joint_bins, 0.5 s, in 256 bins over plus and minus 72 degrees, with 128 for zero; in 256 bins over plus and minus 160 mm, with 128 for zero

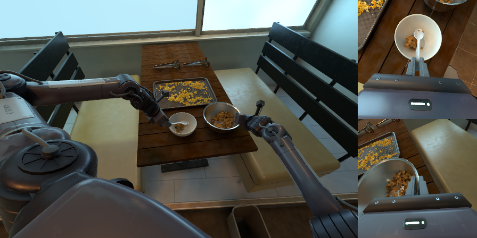R joints 56 -1 -60 42 -20 -20 -120, 740 114 984, 66 47 -59, 49 -86 -14, 9. L joints 64 90 -82 111 -45 -1 -95, 468 374 1004, 41 -24 -88, -40 -91 7, 9. Torso joints 845. Camera 120 50 1555, 54 40 -74, 60 -80 0

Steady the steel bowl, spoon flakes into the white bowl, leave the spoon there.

128 128 128 128 128 128 128 0 125 123 127 124 129 122 111 0 128
